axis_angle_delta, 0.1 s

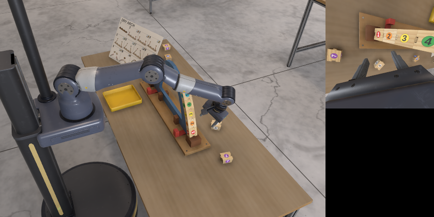R 644 -216 175, -9 37 -92, -42 83 37, 66. Base. Camera 36 -1081 1170, 29 69 -67, 92 -38 1

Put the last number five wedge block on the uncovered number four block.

position: 0.0 -0.1 0.0
base: 2.5 4.1 0.0
